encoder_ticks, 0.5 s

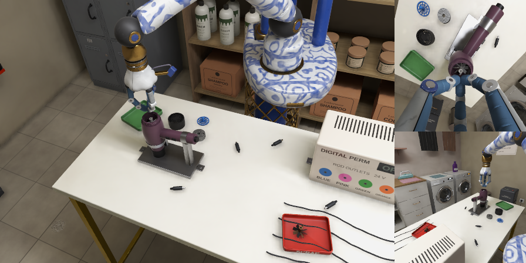R joints 45 38 -10 69 6 73 -35, 409 -432 222, 0 0 -100, 94 -34 0, 1, tips 0 -8 146, 8 4 146, -7 5 146. Torso joints 580. Base. Camera 1210 -165 935, -69 -11 -71, -7 99 -9
2565,2482,1938,2836,2119,2880,1650,1,0,-8,146,8,4,146,-7,5,146,580,0,0,2048

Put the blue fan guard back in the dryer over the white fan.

2566,2478,1937,2817,2118,2903,1651,22,0,-18,146,16,9,146,-16,9,146,580,0,0,2048
